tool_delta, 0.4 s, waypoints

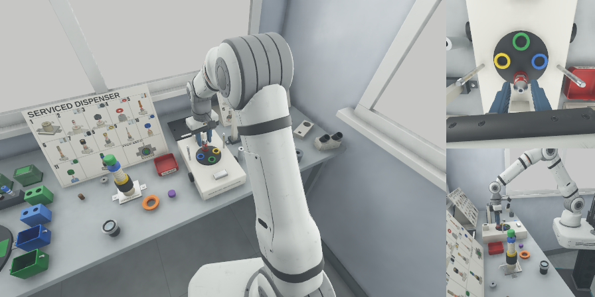R -75 564 585, 0 100 -1, -85 0 -53, 33. Base. Camera 1525, 0 72 69, 100 0 0

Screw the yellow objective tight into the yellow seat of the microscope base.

R515445436499501465500 B500500500
